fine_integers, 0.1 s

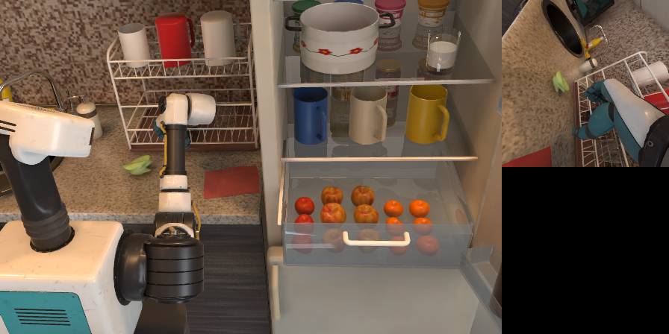R 658 -26 144, 40 5 -91, 38 90 22, 69, tips 15 5 125, 21 89 126, 4 89 125, -12 90 122, -28 91 108. Camera -552 -412 963, 79 11 -60, 9 -99 -7
65830,-2594,14366,5954,26794,2007,6948,1494,472,12452,2100,8891,12567,403,8948,12534,-1249,8990,12167,-2782,9150,10844

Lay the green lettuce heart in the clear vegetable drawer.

67578,1521,12396,9622,28505,3273,6961,1507,477,12449,2099,8852,12557,402,8963,12536,-1250,8975,12167,-2779,9163,10868
